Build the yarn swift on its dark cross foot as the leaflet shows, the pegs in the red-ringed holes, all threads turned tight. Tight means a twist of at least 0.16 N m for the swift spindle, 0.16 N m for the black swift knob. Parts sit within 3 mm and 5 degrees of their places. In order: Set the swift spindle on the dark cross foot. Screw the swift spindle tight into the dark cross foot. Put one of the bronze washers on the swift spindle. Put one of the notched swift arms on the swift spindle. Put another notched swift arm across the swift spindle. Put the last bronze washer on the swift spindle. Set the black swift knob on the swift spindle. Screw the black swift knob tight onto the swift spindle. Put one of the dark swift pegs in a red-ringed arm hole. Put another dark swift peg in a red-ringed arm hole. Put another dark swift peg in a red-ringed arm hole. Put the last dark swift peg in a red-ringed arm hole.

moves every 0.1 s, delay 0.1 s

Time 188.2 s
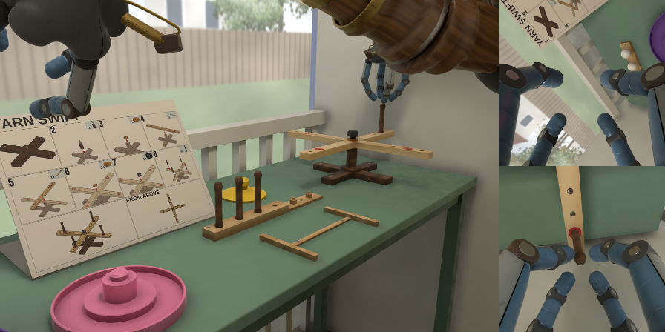C515 R607533608498597522511478597034t500473679i527499679m500527679r473500679e675460513 L434506378436558551554581475070t500545679i545500679m500455679r455500679e573500369

R466500459512513507500
R464507457510513509500
R464508456509513510500
R465508456508512511500
R466508456508512512500
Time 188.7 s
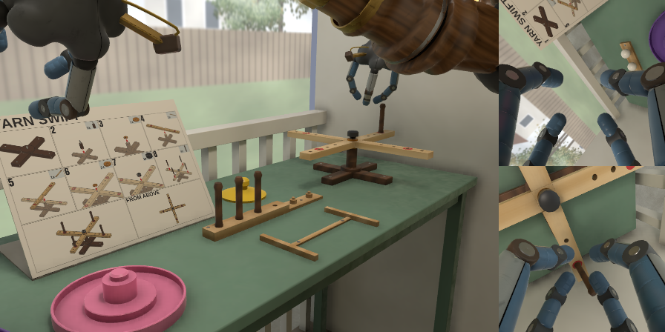C515 R588536586490590542538465585034t500473679i527499679m500527679r473500679e672481488 L434506378436558551554581475070t500545679i545500679m500455679r455500679e573500369

R466507456507512513500
R465507456505511514500e485526451
R465507457502511514500e487518461
R465507458498510513500e486514468
R465507459494510512500e482513476
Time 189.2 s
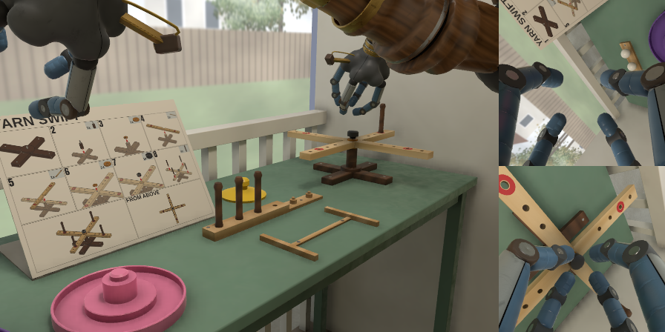C515 R568540564478583551564472572034t500473679i527499679m500527679r473500679e664494463 L434506378436558551554581475070t500545679i545500679m500455679r455500679e573499370

R466507459490510510500e478513483
R465506458487510509500e474513487
R465506458486511507500e470512488
R465506458486511505500e467512489
R465506459486511504500e465511490
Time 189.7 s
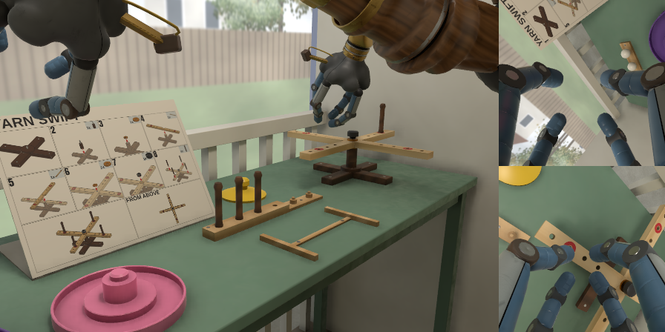C515 R548544541474589537580498560034t500473679i527499679m500527679r473500679e650500456 L434506378436558551554581475070t500545679i545500679m500455679r455500679e573499370

R466506459485512503500e463510491
R466506459485512501500e461509491
R465506458486512500500
R465506459487513498500
R465506459488513497500
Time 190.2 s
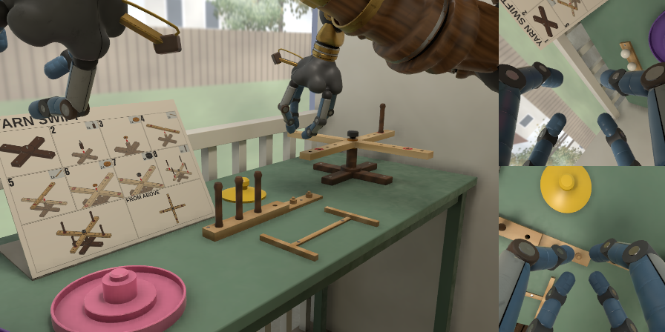C515 R529548519478596519592513537034t500473679i527499679m500527679r473500679e629505451 L434506378436558551554581475070t500545679i545500679m500455679r455500679e573499370

R464506459488513496500
R464506459489513494500
R465506459491514492500
R466508460492513490500
R469511464493512490500
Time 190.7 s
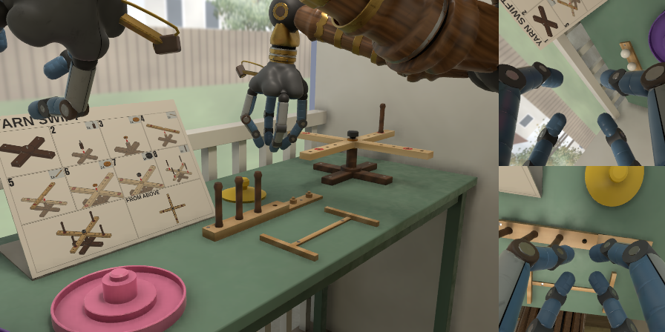C515 R509553496493600504599506510034t500473679i527499679m500527679r473500679e603504444 L434506378436558551554581475070t500545679i545500679m500455679r455500679e573499370

R479515475496509493500
R491518488
R499513496499501500500
hold
hold
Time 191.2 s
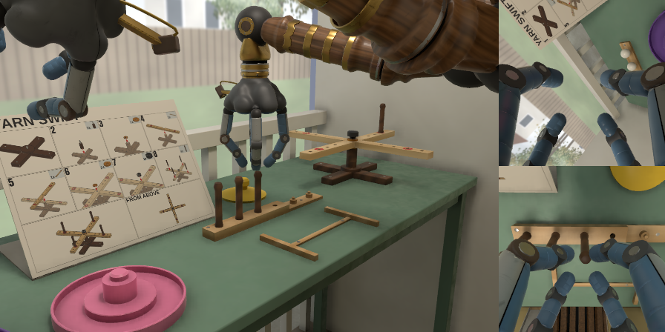C515 R503559489500600500600500501034t500473679i527499679m500527679r473500679e595503442 L434506378436558551554581475070t500545679i545500679m500455679r455500679e573499370

R501500500
hold
R502509500
R504521501
R504531502
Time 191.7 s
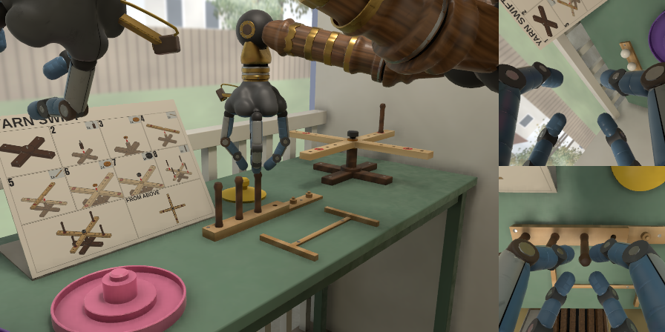C515 R504564489500600500600500502034t500473679i527499679m500527679r473500679e596503442 L433507378436558551554581475070t500545679i545500679m500455679r455500679e573499370

R503535501
R502531500
R501524500501500501500
R501513500
R502504500
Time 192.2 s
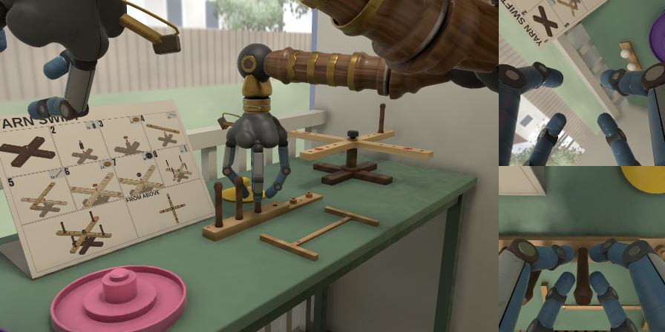C515 R504579490500600500600500501034t500473679i527499679m500527679r473500679e597503443 L434507378436558551554581475070t500545679i545500679m500455679r455500679e573499370

hold
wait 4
R501500500
hold
hold
Rt500502500i497501500m500497500r502500500
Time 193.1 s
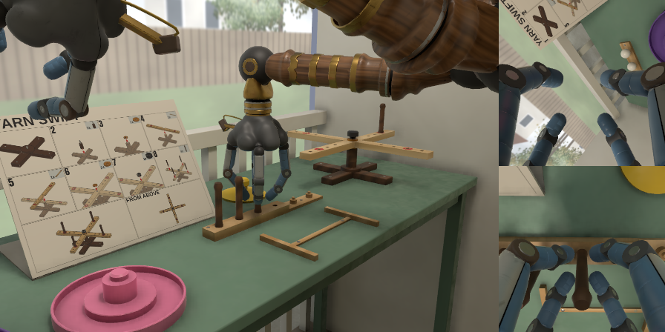C515 R505579490500600500600500502034t500473679i527500679m500527679r473500679e598503443 L434507378436558551554581475070t500545679i545500679m500455679r455500679e573499370

Rt500505500i494501500m500494500r506500500
Rt500505500i493500500m500494500
Rt500505500i493500499m500493499r506500500
Rt500505500i493500499m500493499r506500499
Rt500505499i494500499m500494499r506500499
Rt500505500i494500500m500494500r506500500
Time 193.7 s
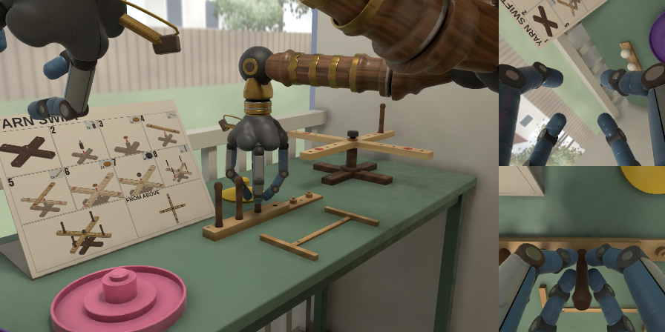C515 R504579490500600500600500502017t500481679i517500679m500517679r481500679e598503443 L434507378436558551554581475070t500545679i545500679m500455679r455500679e573499370

Rt500505500i495500500m500495500r505500500
Rt500500499i498500499m500499499r501500499
R501500500t500503498i494500496m500494496r506500496
R501499500
R501491500i495500497
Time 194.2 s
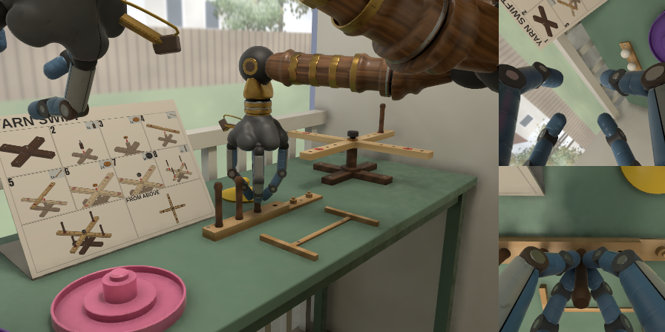C515 R505579490500600500600500502011t500484679i515500679m500515679r484500679e598503443 L434507378436558551554581475070t500545679i545500679m500455679r455500679e573499370

R501480500r505500497
R504469506503499505500
R508464515506498512500
R514471528508496514500
R518483541509494513500
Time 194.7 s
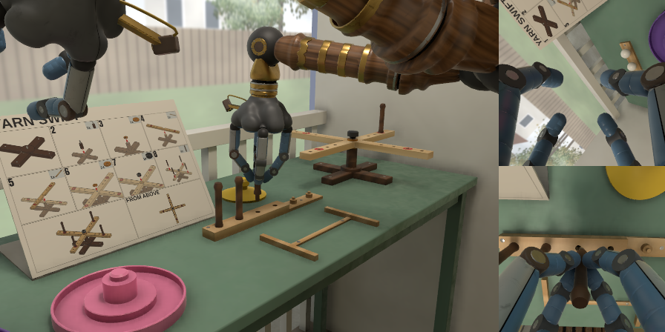C515 R506565495488599507599511504011t500484679i515500679m500515679r484500679e610505445 L433507378436558551554581475070t500545679i545500679m500455679r455500679e573499370

R519490548510493512500e537501512
R519491548512494511500
R518491548513494509500
R519491548514494508500
R519491547516495507500
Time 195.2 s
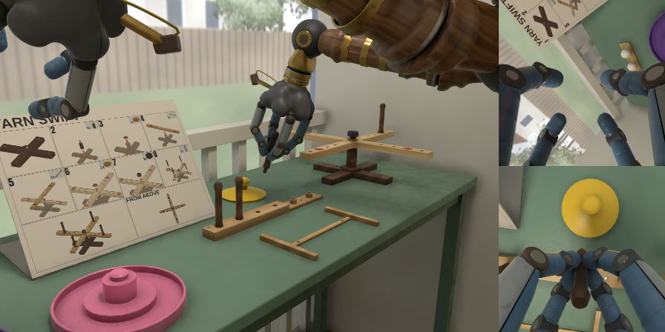C515 R515560521469592524594527520011t500484679i515500679m500515679r484500679e628505450 L434506378436558551554581475070t500545679i545500679m500455679r455500679e573499370

R519491547516496506500e529496509
R519491547515496504500
R518491548513496501500
R518490549510496496500
R516489548506496492500
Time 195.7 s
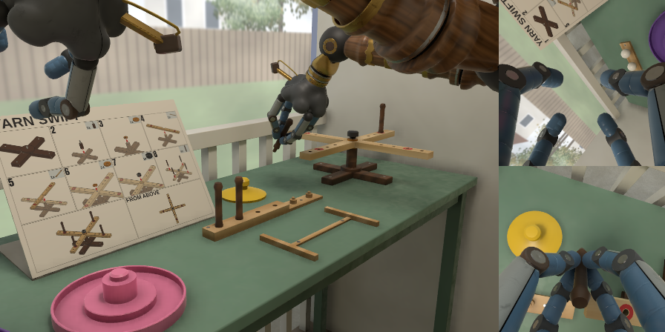C515 R525555548461581543590525535011t500484679i515500679m500515679r484500679e632504452 L434506378436558551554581475070t500545679i545500679m500455679r455500679e573499370

R513491539502497492500
R510494527499498492500
R509495521498498492500
R508495521497498493500
R508494524497498493500
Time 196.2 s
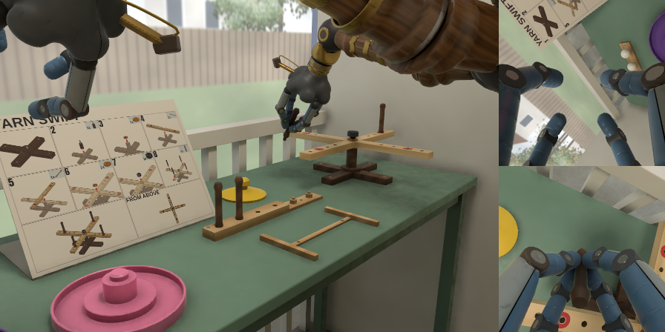C515 R532551566470586541590512541011t500484679i515500679m500514679r484500679e603504449 L434506378436558551554581475070t500545679i545500679m500455679r455500679e573499370

R509494527496498492500
R510493529495498491500
R510492531494497491500
R511491534493496491500
R511490536493496491500
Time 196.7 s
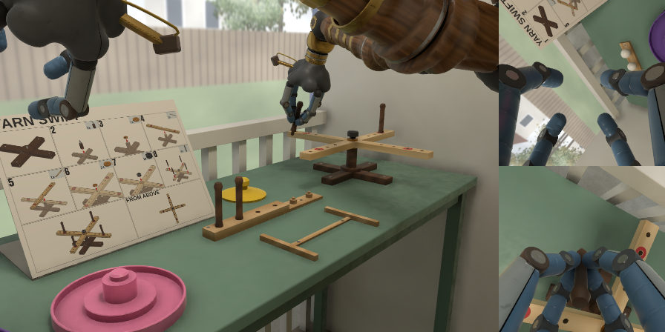C515 R537549582481593530589503546011t500484679i515500679m500514679r484500679e574493463 L434507378436558551554581475070t500545679i545500679m500455679r455500679e573499370

R512490538492496491500
R513490539490496491500
R513491538490495491500t500503498m499496498r504500498
R512493535490495493500
R511496531490496494500
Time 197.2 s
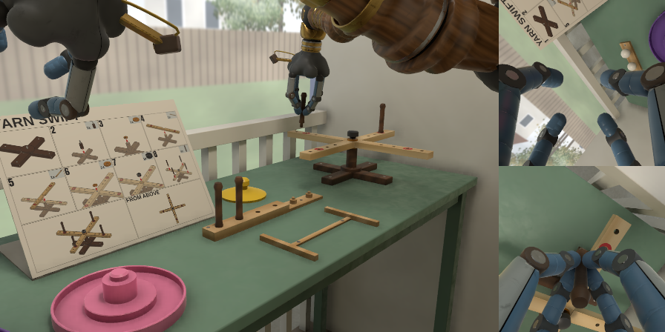C515 R545545602494599511584499554011t500484679i515500679m500515679r484500679e563474494 L434506378436558551554581475070t500545679i545500679m500455679r455500679e573499370

R510498526491497495500
R507506516495498497500
R503512506
R500508500
hold
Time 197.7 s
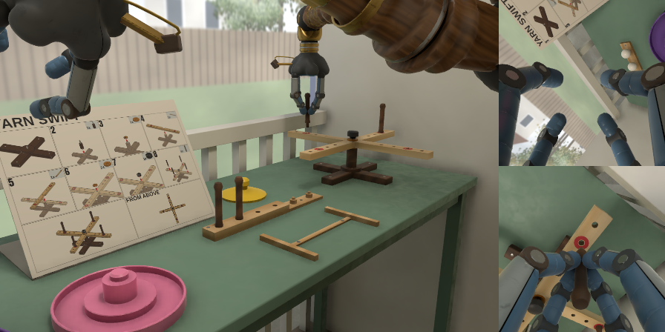C515 R549549612500600499582501557011t500484678i514500679m500515679r484500679e566463510 L434506378436558551554581475070t500545679i545500679m500455679r455500679e573499370

hold
R500499498
hold
hold
hold
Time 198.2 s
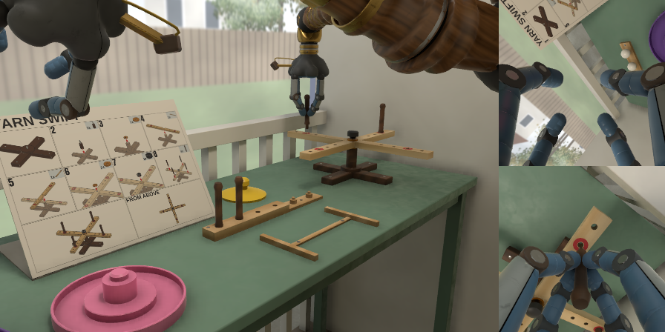C515 R548549612500600500582500557011t500484678i514500679m500515679r484500679e566464510 L434506378436558551554581475070t500545679i545500679m500455679r455500679e573499370

hold
R500499497
R499503497
R498508497
R498509498
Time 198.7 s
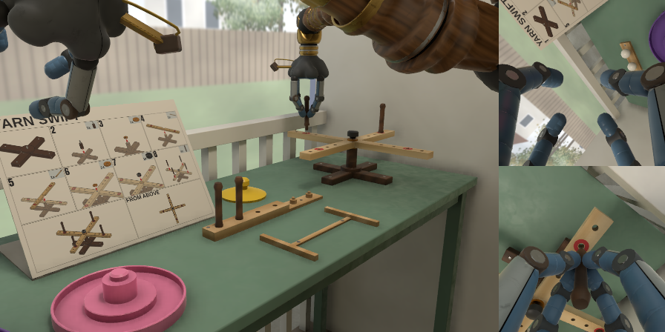C515 R548551612500600500582500557011t500484678i514500679m500515679r484500679e566464510 L434506378436558551554581475070t500545679i545500679m500455679r455500679e573499370

R499508499
R500508499
R501508498
R500504497
R500500498
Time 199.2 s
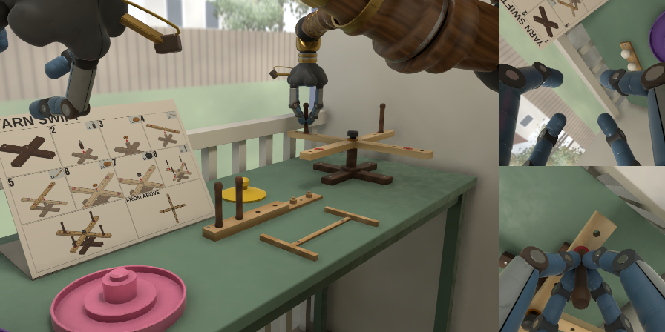C515 R548556612500600500582500557011t500484678i514500679m500515679r484500679e568464511 L434506378436558551554581475070t500545679i545500679m500455679r455500679e573499370

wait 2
Rt500502499i498500499m500498499r502500499
Rt500499500i499500500m500499500r501500500
Ri501500500m500501500r499500500
Rt500498500i502500500m500502500r498500500
Rt500498500i502500500m500503500r498500500
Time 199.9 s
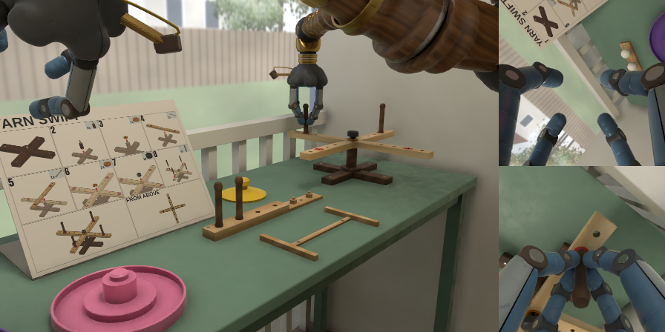C515 R548556612500600500582500557014t500483679i516500679m500516679r483500679e568464511 L434506378436558551554581475070t500545679i545500679m500455679r455500679e573499370

Rt500497500i503500500m500503500r497500500
Rt500492500i509500500m500509500r492500500
Ri509500500m500509500r492500500
hold
Ri504500500
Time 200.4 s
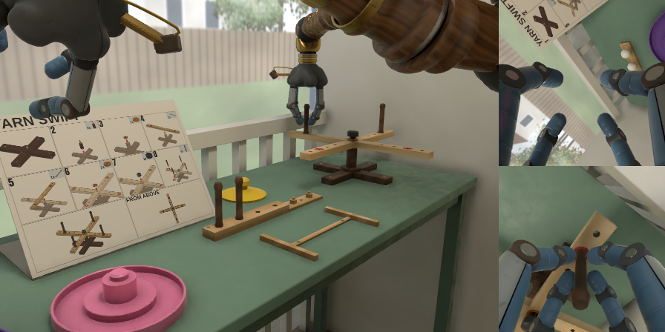C515 R548556612500600500582500557031t500474679i525500679m500525679r474500679e568464511 L434506378436558551554581475070t500545679i545500679m500455679r455500679e573499370

Rt500499500
hold
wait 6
R500486498
R500475498501500500500
R500468497505500502500
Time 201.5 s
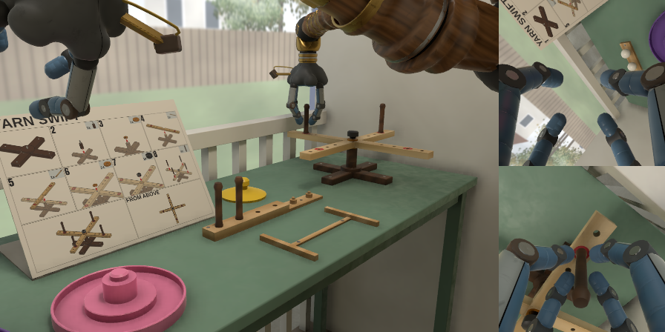C515 R548552612500600500582500557034t500473679i527500679m500527679r473500679e566464509 L434506378436558551554581475070t500545679i545500679m500455679r455500679e573499370

R501467496509500504500
R501466493512499505500
R497469484513497505500e494525458
R493474474513495506500
R488487463513493506500
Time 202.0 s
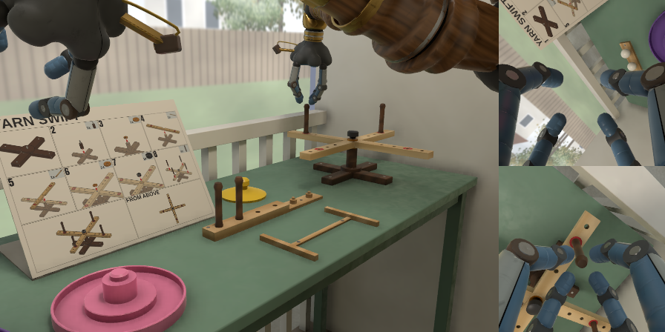C515 R546535608491598520580496559034t500473679i527500679m500527679r473500679e563478488 L434506378436558551554581475070t500545679i545500679m500455679r455500679e573499370

R485501455513492505500
R485508454513492505500
R486508458512492505500
R488508461511492505500
R488507464510492505500
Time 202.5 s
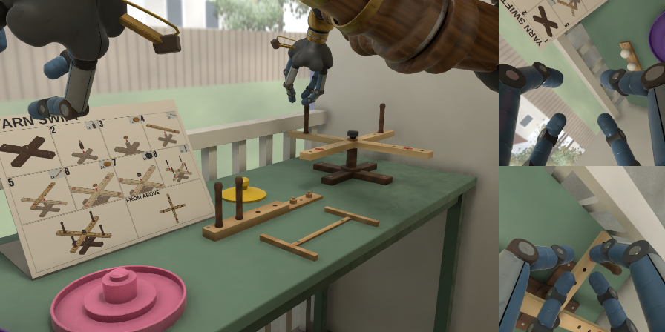C515 R537535587478589541572487568034t500473679i527500679m500527679r473500679e583498458 L434506378436558551554581475070t500545679i545500679m500455679r455500679e573499370

R489507466509493505500
R490507467509493506500
R490507467509493506500
R489506467508493506500
R488506464507492506500
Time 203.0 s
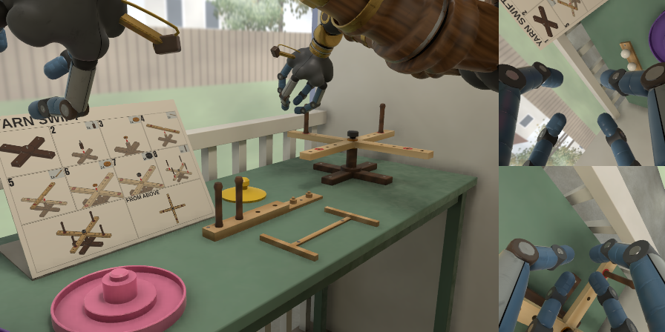C515 R530538569465577552565480574034t500473679i527500679m500527679r473500679e618505449 L434506378436558551554581475070t500545679i545500679m500455679r455500679e573499370

R486508458506491505500e552499498
R484509452504490503500e541497498
R482509450500489499500e525497500
R481508451496489496500e508498502
R481507452492489492500e491501501
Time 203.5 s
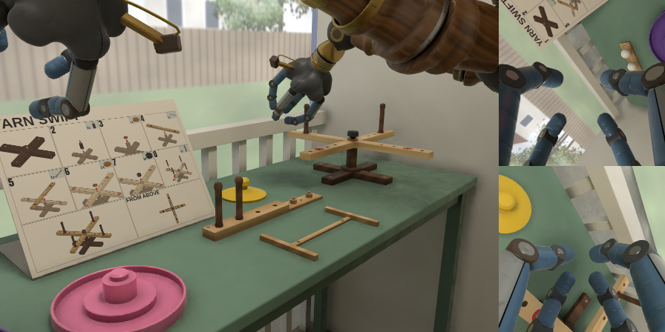C515 R521542545453573550552477582034t500473679i527500679m500527679r473500679e637504449 L434506378436558551554581475070t500545679i545500679m500455679r455500679e573499370

R481507452489489489500e477503500
R480507452489490487500
R480506452489490486500
R480506451489489486500
R480506451490489486500
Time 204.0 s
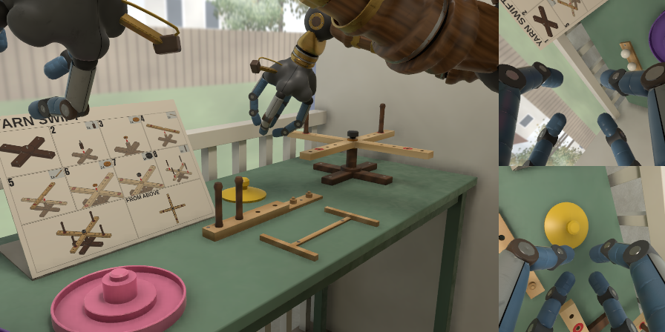C515 R510546519463589527530484594034t500473679i527500679m500527679r473500679e622505448 L434506378436558551554581475070t500545679i545500679m500455679r455500679e573499370

R480507452490490485500
R480507452491490485500
R480507451492490485500
R480507452493490485500
R481510455494491485500
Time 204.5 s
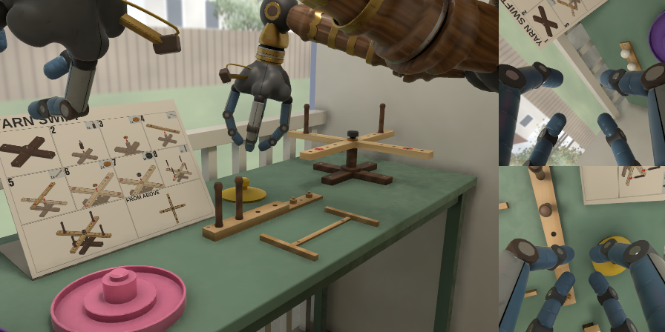C515 R499551492484599507509494599034t500473679i527500679m500527679r473500679e600504443 L434507378436558551554581475070t500545679i545500679m500455679r455500679e573499370

R484513461495492486500
R491516476497495491500
R497516490499498497500
R501510498
hold
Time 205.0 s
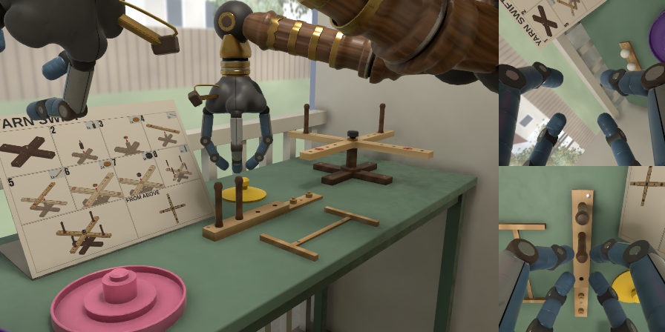C515 R493559478501600501498499600034t500473679i527500679m500527679r473500679e590502441 L433507378436558551554581475070t500545679i545500679m500455679r455500679e573499370

hold
hold
hold
hold
R501500500
